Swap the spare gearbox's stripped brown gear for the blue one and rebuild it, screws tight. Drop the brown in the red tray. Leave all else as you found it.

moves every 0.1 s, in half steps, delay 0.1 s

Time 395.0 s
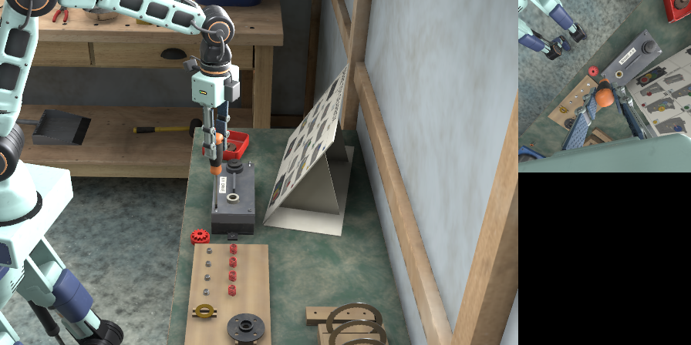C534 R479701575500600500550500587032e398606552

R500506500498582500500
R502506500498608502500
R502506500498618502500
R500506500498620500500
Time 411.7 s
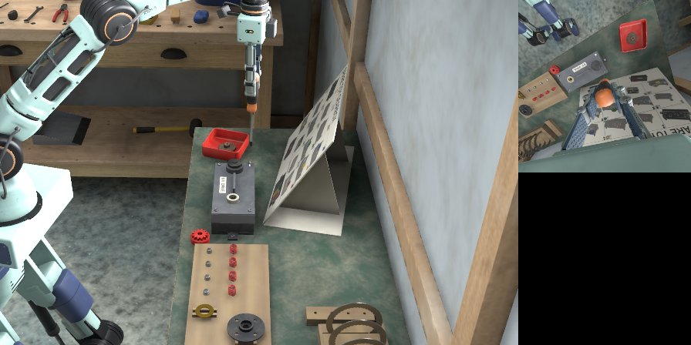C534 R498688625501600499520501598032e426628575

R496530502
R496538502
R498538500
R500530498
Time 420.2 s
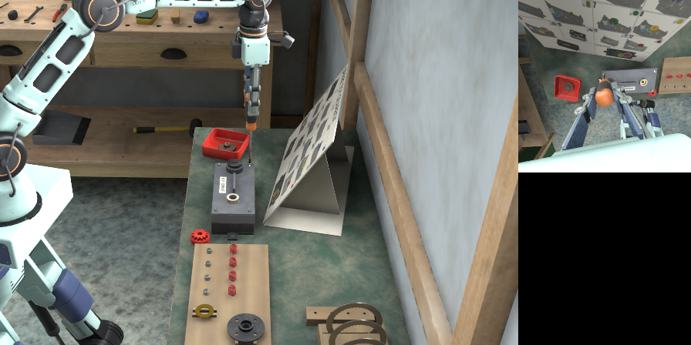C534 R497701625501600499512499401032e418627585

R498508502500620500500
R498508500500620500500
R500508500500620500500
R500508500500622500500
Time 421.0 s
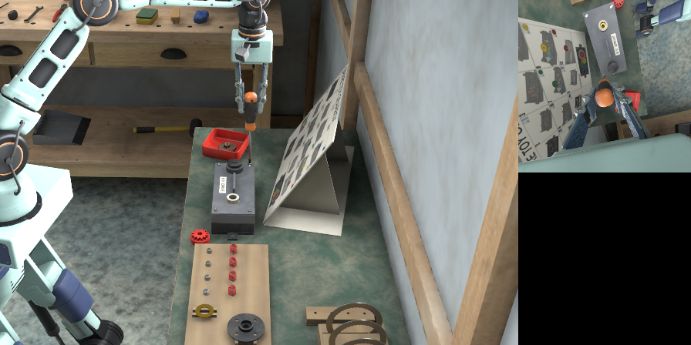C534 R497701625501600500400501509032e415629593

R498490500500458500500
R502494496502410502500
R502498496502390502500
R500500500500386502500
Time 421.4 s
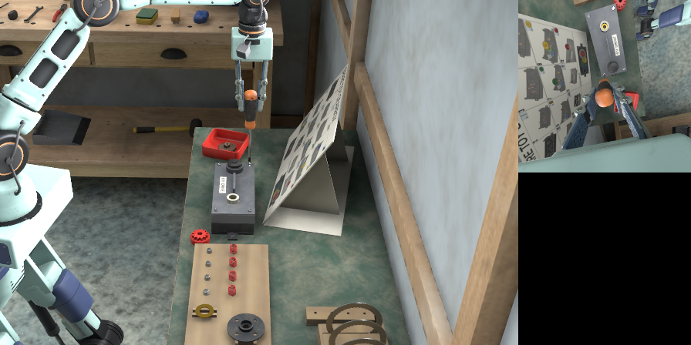C534 R497700625501600499401500485032e415629592

R498500500500386500500e503496490
R500500502500388500500
R502500502500388502500
R502498500500386502500
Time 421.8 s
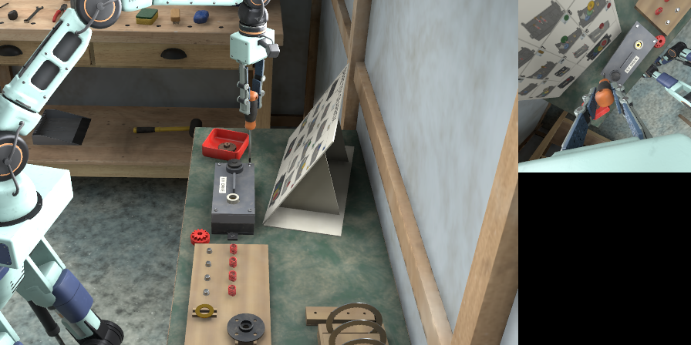C534 R497700625500600499446500416032e416628588

R502500496502386502500
R498498498502388500500
R498500500500386500500
R498500500500386500500
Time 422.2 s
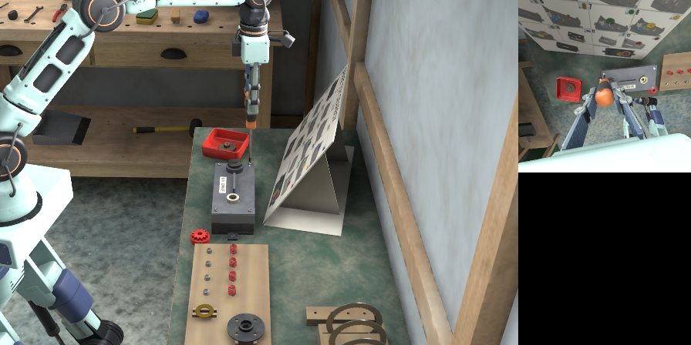C534 R497699625500600500528500404032e419627584

R502500502500386502500
R502498502500388502500
R502500502500388502500
R498500502500384500500e505498490
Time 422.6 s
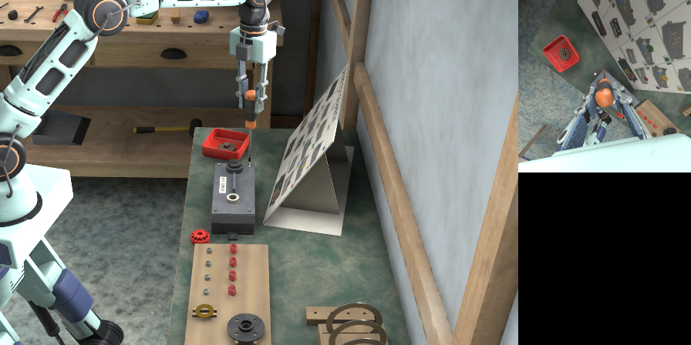C534 R497699625500600499591500458032e421627581

R500500498502386500500
R498500502500386500500
R500500502500386502500
R500502502500388502500
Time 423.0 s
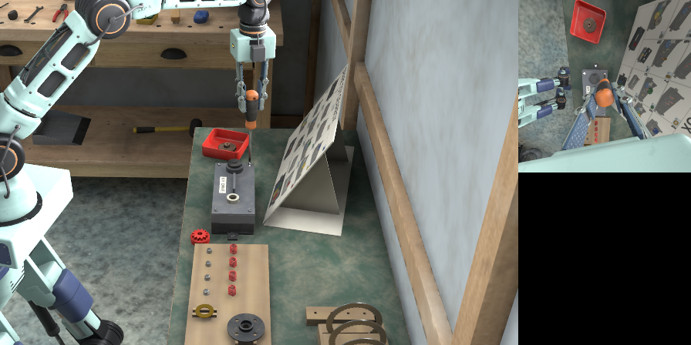C534 R497700625501600500591500542032e423627578

R500502502500386502500
R498500498502394500500
R500500498502434500500
hold
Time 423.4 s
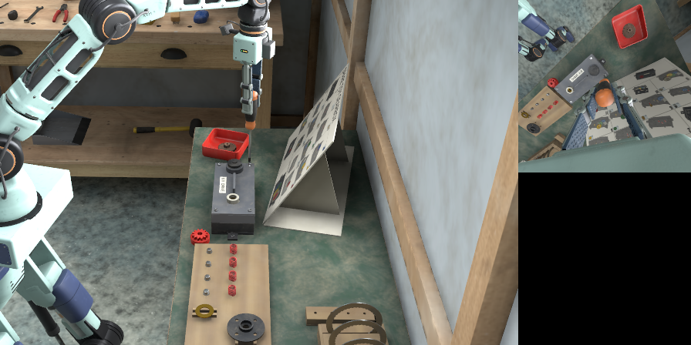C534 R497700625500600499531500595032e425627574

hold
hold
R498504500500500500500
R500510500500502500500
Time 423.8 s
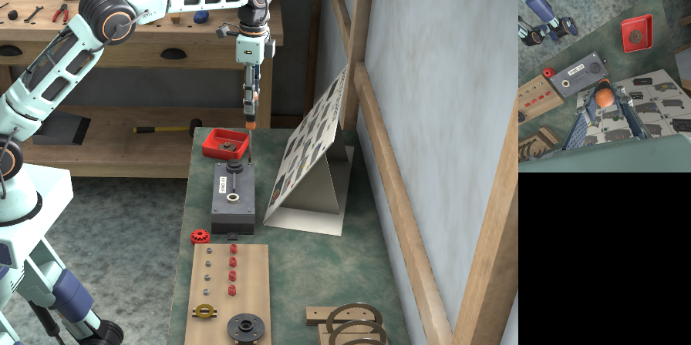C534 R497700625500600500520500598032e425627574

R500510500500524500500
R500508500500552500500
R502508502498582500500
R502508502498608500500e489500523
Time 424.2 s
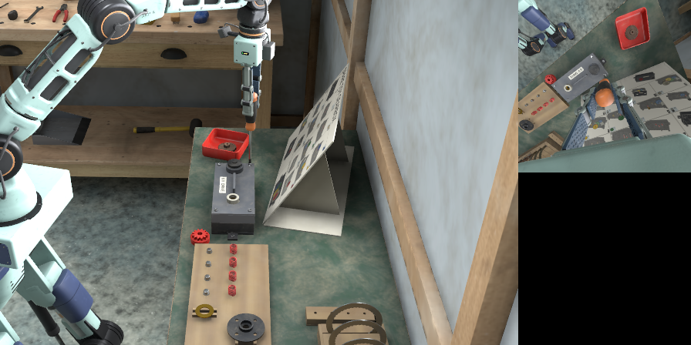C534 R497701625501600500538500592032e425627574

R500508498500618500500e487496523
R498508498500620498500
R500508500498620500500
R502508500498620502500
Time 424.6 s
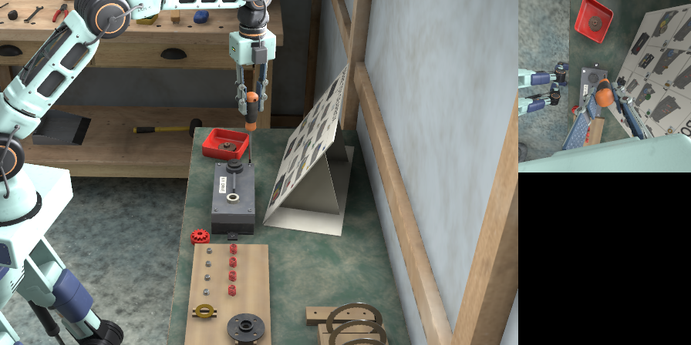C534 R497701625501600500594499533032e422626578

R498508496500622500500
R498508496500622500500
R500508500498620502500
R500508502498622502500
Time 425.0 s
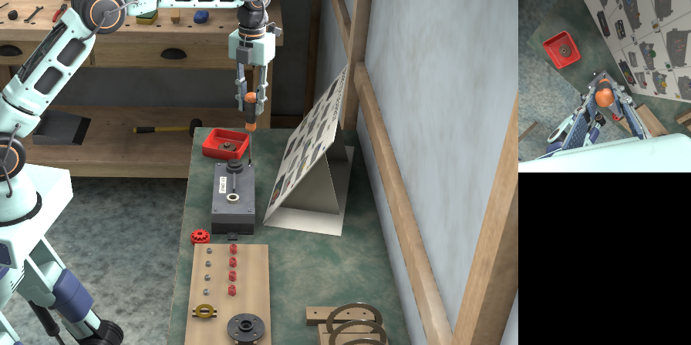C534 R497701624502600501585499448032e420626581

R498508502498622500500
R498508498500620500500
R498508500500620500500
R498508500500620500500e489506527
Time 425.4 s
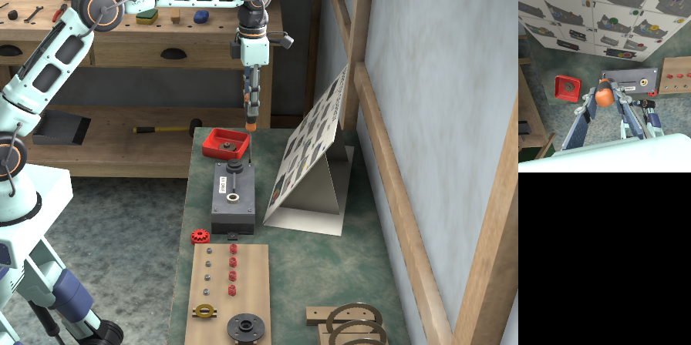C534 R497701625501600500512500401032e418627585

R498508500500620500500
R498508502500622500500
R500508504498620500500
R502508504498622502500
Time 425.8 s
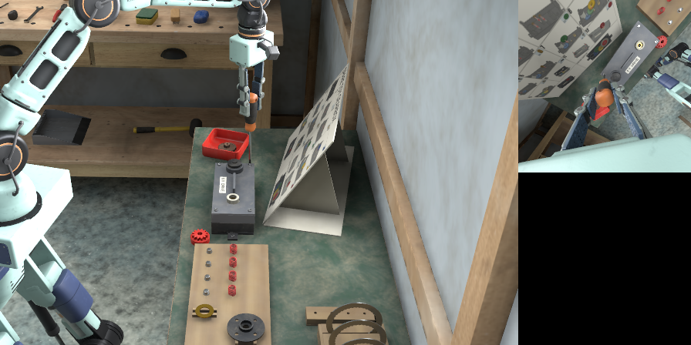C534 R497701625501600500430501429032e415628589

R500508500500620500500
R500506500500614500500
R500498500500572500500
R500492502498518500500
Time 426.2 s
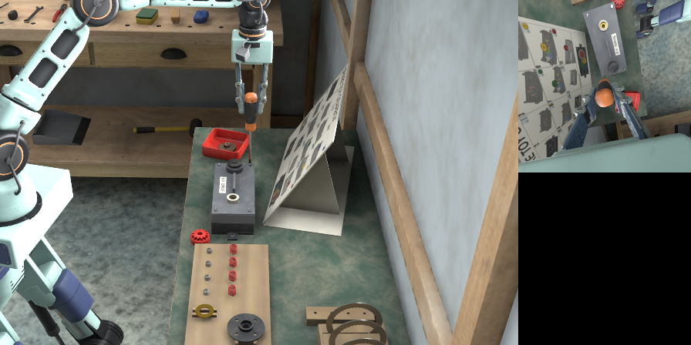C534 R497701625501600500400501508032e415630593

R498490500500458500500
R498494500500410500500
R500498498500392500500
R502500500500386502500
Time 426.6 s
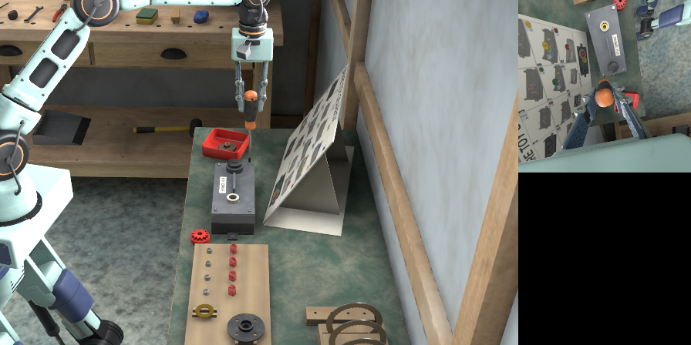C534 R497700625501600499401501485032e415629592

R500500500500386502500e507498488
R502500496502386502500
R502498498502388502500
R500498500500386500500
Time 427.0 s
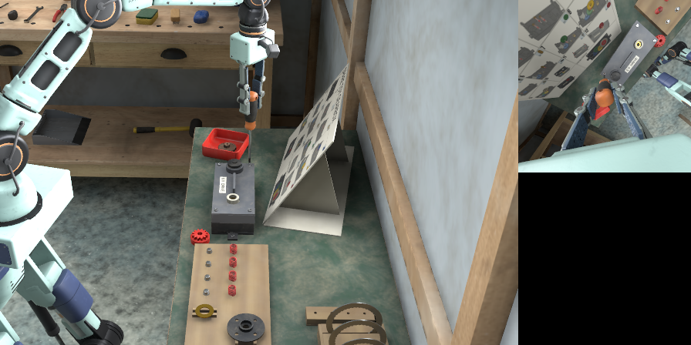C534 R497700625500600499446500416032e417628588

R498500502500386500500
R498500500500384500500
R504500498500386502500
R502500500500388502500
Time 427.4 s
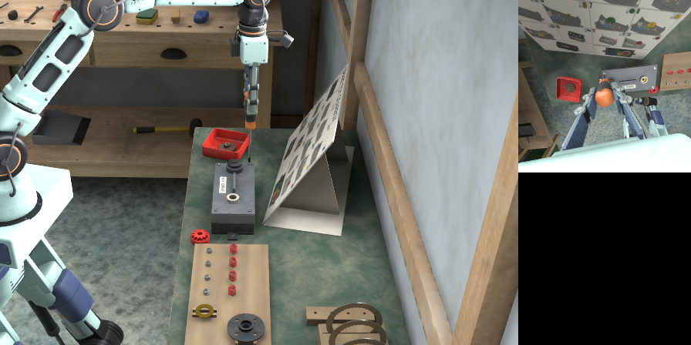C534 R497700625501600499518499402032e418627584

R500500502500388502500
R496500502500386500500e503496490
R498500500500388500500
R502500502500386502500
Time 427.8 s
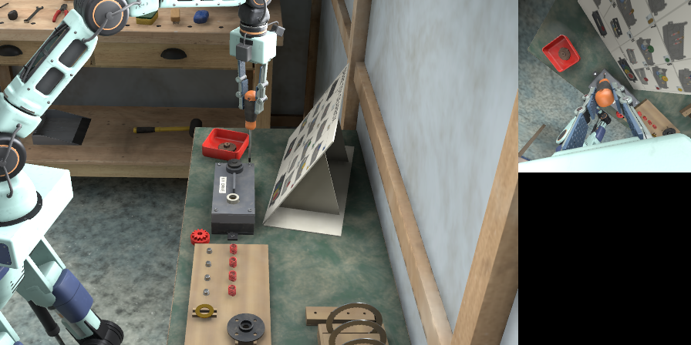C534 R497700625500600499591499459032e420627581

R502498502500386502500
R502500498502386502500
R498500498502388500500
R498500502500386500500
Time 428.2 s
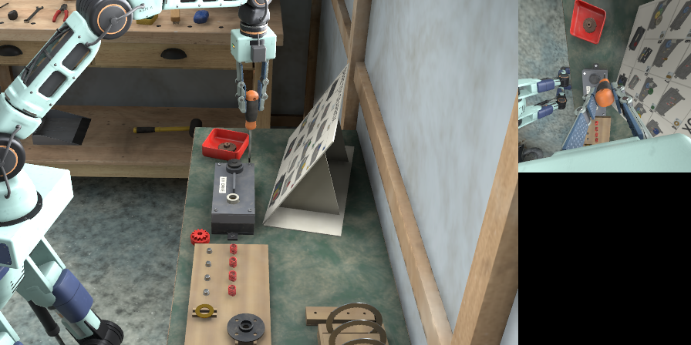C534 R497700625500600499591500541032e423627578

R498502502500386500500
R500502502500394502500
R502500500500432502500
R500500500500476500500
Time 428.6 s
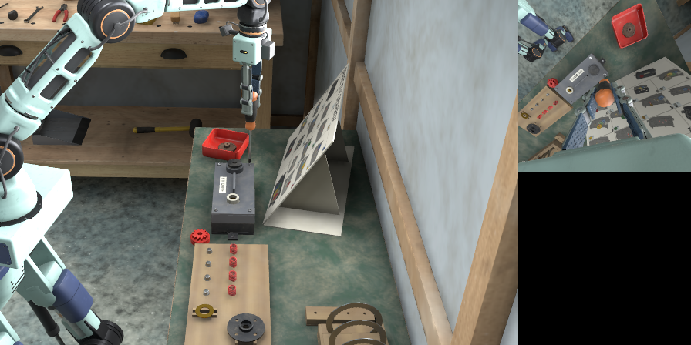C534 R497700625501600499531500595032e425627574

R498500500
hold
R500500500
R500506500e498500506
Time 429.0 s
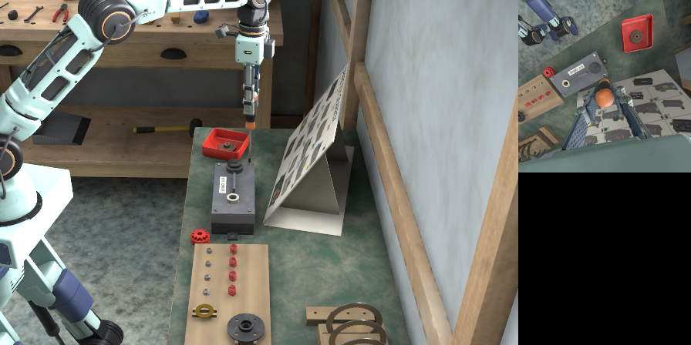C534 R497700625501600499520500598032e425627574

R500510500500504500500e498500508
R502508500500524500500
R502508500500550500500
R502508500500582500500
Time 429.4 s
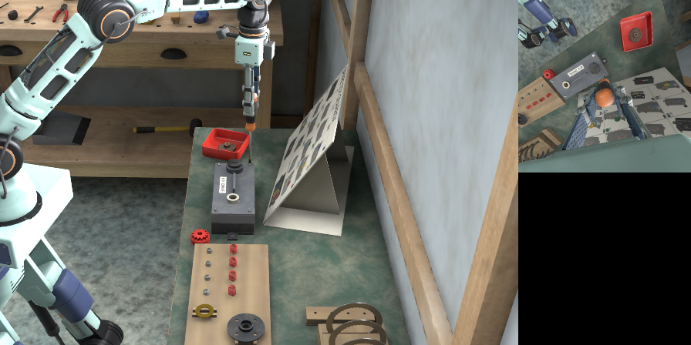C534 R497701625501600499527500596032e425627575

R502508498500608500500
R502508498500618500500
R502508500498620500500
R498508502498622498500
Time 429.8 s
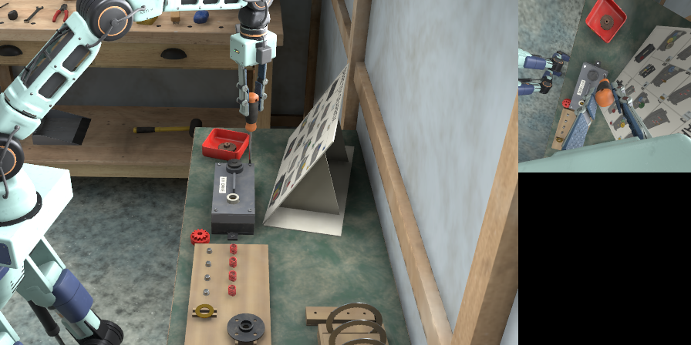C534 R497701625500600500584500554032e423627577

R498508500498622498500
R500508498500620500500
R500508498500620500500
R500508502498620500500
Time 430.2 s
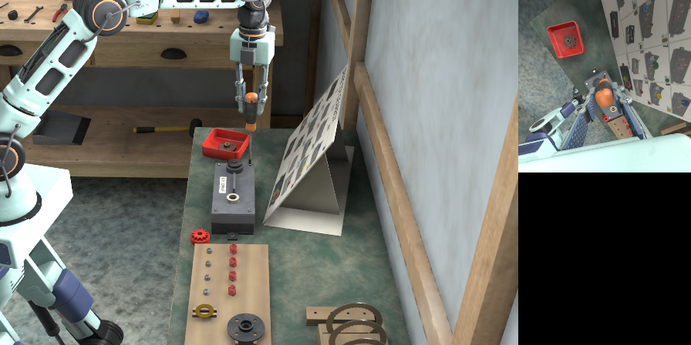C534 R497701625501600500595499468032e421627580

R498508502498620500500e489506527
R498508498500620500500e487502527
R498508500500620500500
R500508504498622500500
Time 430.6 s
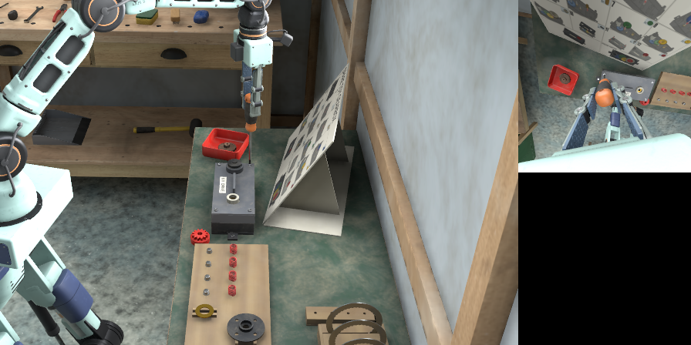C534 R497701625501600500534500406032e418627585

R500508504498620500500
R500508500500622500500
R500508500500620500500
R500508500500622500500
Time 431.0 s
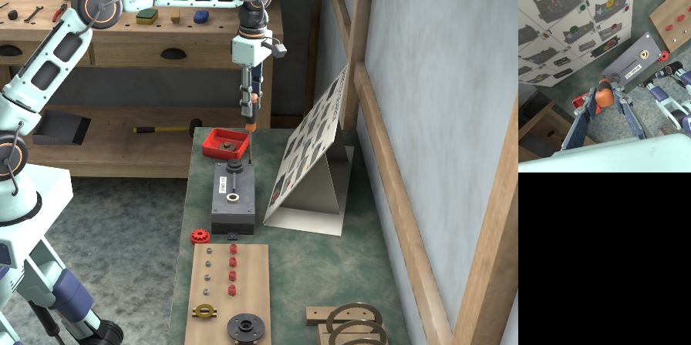C534 R497701625501600499448500415032e417628589

R498508500500620498500
R498506500500622498500
R502506504498612500500
R500498504498570500500
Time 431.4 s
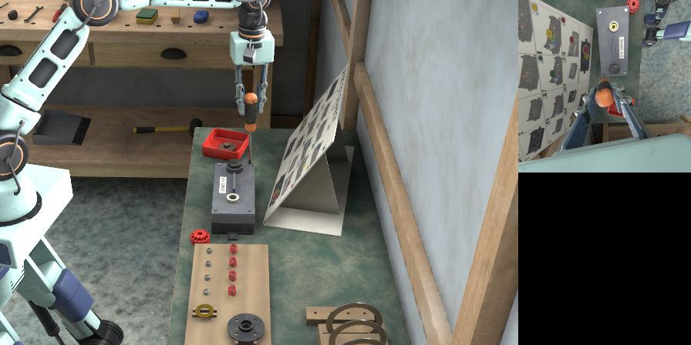C534 R497701625501600500401501489032e414629592

R500492500500518500500
R500490500500458500500
R502494500500410502500e505498488
R502498500500390502500
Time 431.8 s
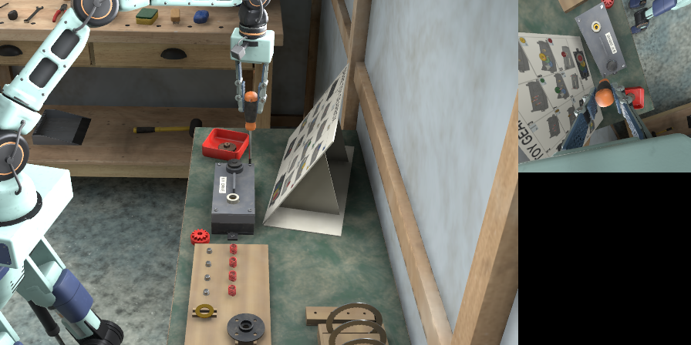C534 R497700625501600499400501505032e415630593

R500498498502388502500
R498498496502386500500
R498500500500388500500
R500500502500386500500
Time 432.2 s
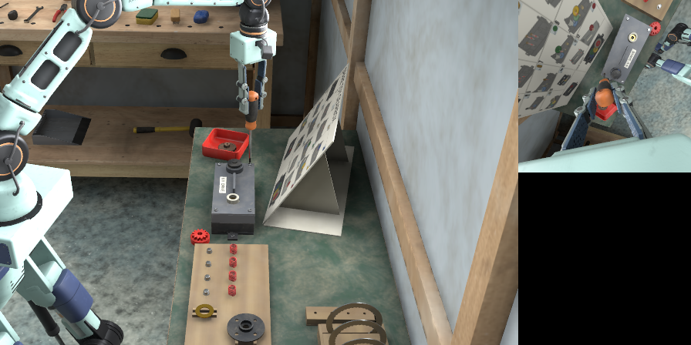C534 R497700625500600500429500429032e416628589

R502500500500386502500e507500488
R500500498500388502500
R502500500500388502500
R500500500500388500500
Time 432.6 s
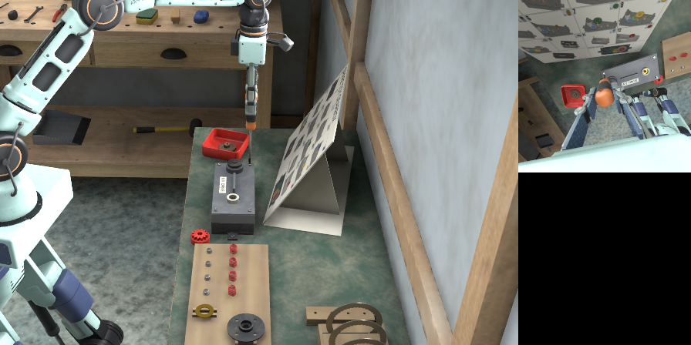C534 R497700625500600499508499400032e418627586

R498500500500388500500
R500500502500386502500
R502500502500386502500
R502500500500386502500
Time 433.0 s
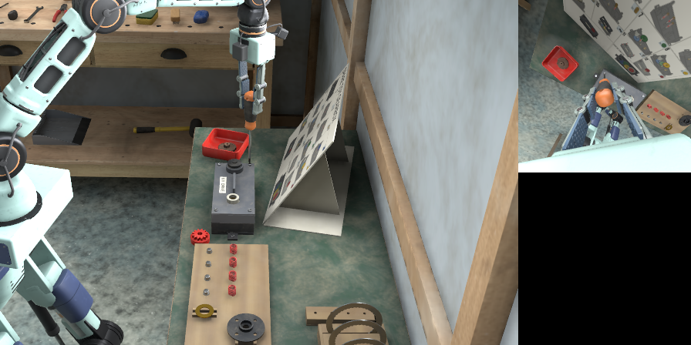C534 R497700625501600499580499440032e420627582

R498498498502388500500
R498500498502386500500
R502500500500386502500e508504492
R504500502500386502500
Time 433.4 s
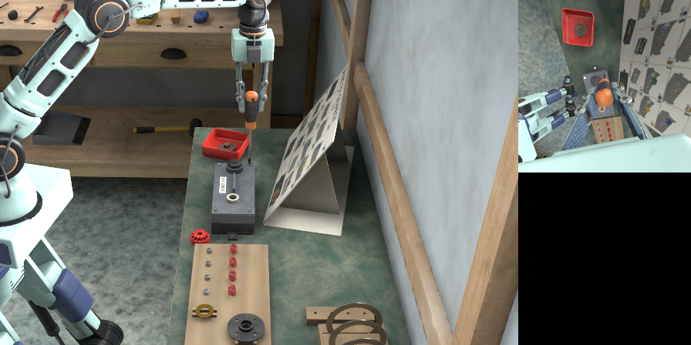C534 R497700625501600500598499521032e422626578

R498502502500388500500
R498502502500388500500
R498500502500392500500
R502500502500434502500
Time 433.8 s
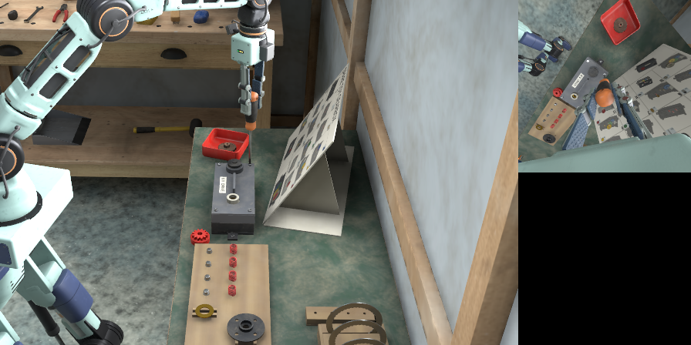C534 R497700625501600499548500588032e424627576

R502500500500478502500
R498500500500496500500
hold
hold
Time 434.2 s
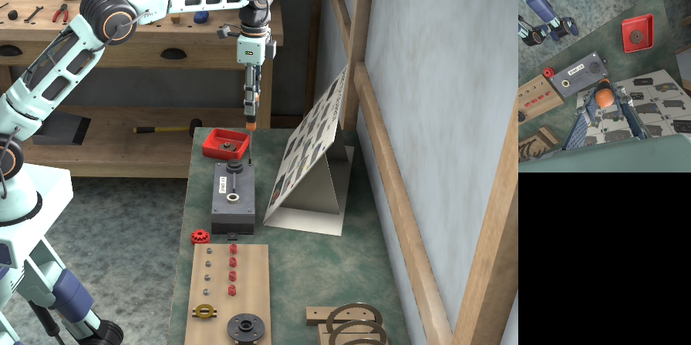C534 R497701625500600499520501598032e425628575

R500506500
R500510498500504500500
R500508498500524500500
R502508500500550500500
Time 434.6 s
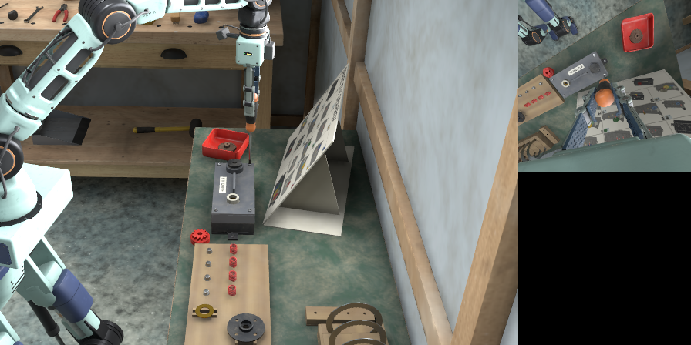C534 R497701625501600499521501598032e425627575

R502508500500582500500
R502508498500608500500
R498508498500620498500
R502508500498620500500
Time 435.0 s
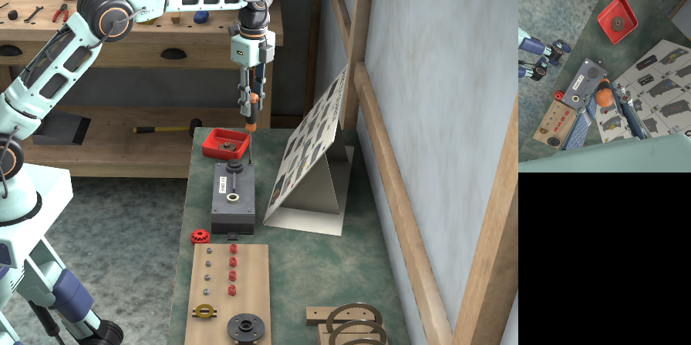C534 R497701625500600500570500571032e424627576

R500508500498620500500
R500508500498622500500
R500508500498622500500e487502525
R500508502498620500500e487504527
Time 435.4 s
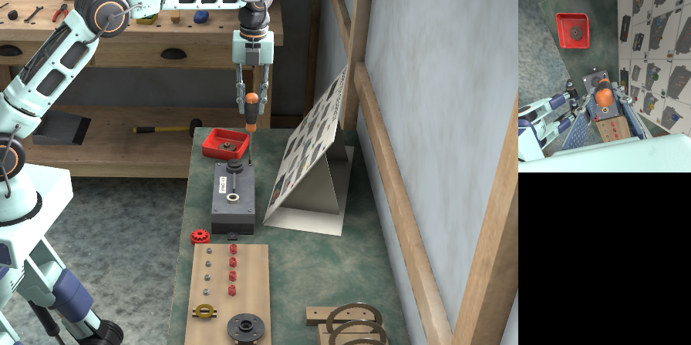C534 R497701625501600500599499489032e421627580

R500508500498620500500
R500508500498620500500
R500508498500620500500
R500508500498620500500
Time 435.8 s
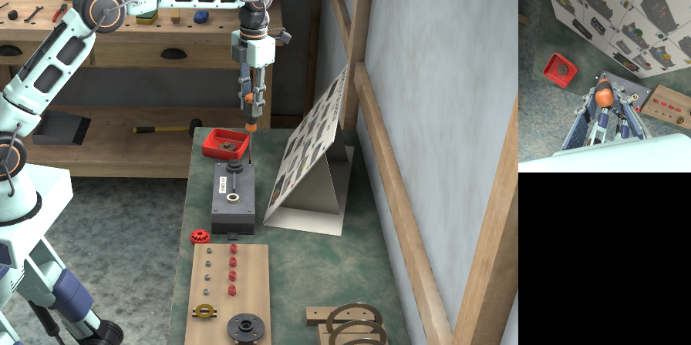C534 R497701625500600500554500416032e419627584

R500508502498622500500
R500508502498620500500
R498508502498620498500
R496508498500622498500
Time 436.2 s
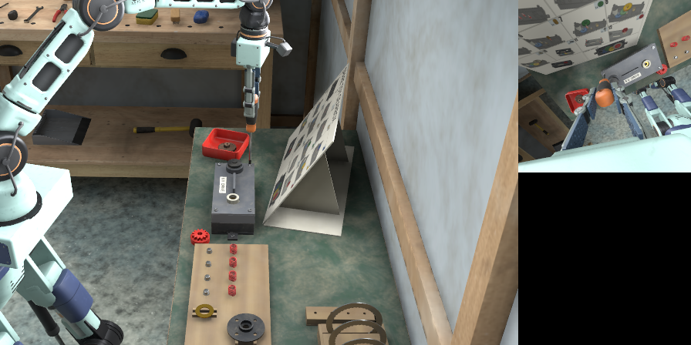C534 R497702625500600500468500405032e418628588

R498508500500622498500e487506527
R500508500500622500500
R500506502498620500500
R500506502498614500500
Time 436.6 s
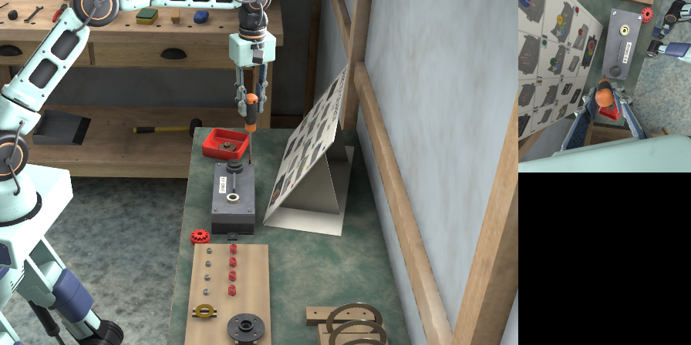C534 R497702625501600500406501466032e415629592

R502498502498572500500
R500492502498518500500
R500490498500458500500
R498494500500410500500
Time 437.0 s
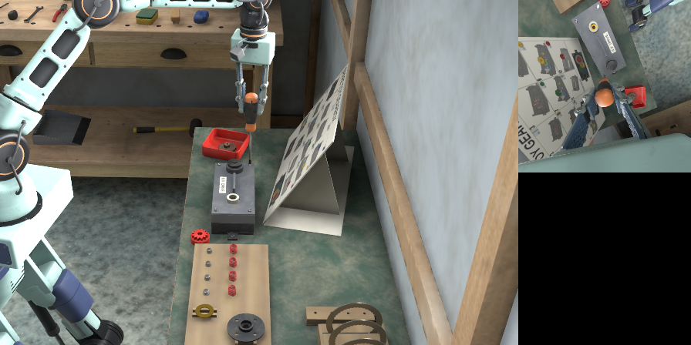C534 R497701625500600499402500517032e414630594

R500498500500390500500
R502500502500386502500
R500498500500388502500
R502500498502386502500
